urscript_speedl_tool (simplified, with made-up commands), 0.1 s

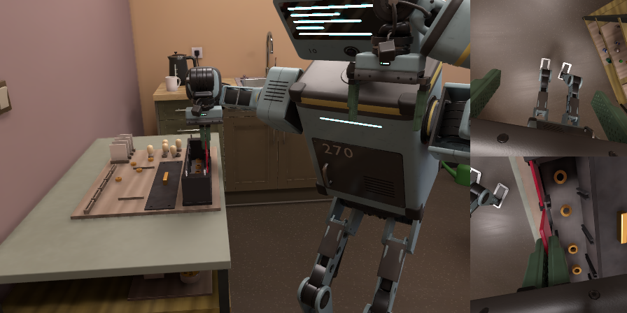R -104 383 1163, 0 100 1, -100 0 -7, 3. L 277 192 710, 0 100 0, -78 0 63, 110. Base. Camera 546, -1 34 94, 100 3 0

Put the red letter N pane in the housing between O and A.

right: speedl(in_tool([0.002, 0.002, 0.079, 0.00, 0.00, 0.00]), a=5)
right: rq_move(255)
left: speedl(in_tool([0.000, 0.000, 0.000, 0.00, 0.00, 0.00]), a=5)
left: rq_move(0)
set_base([0.000, 0.000, 0.00])
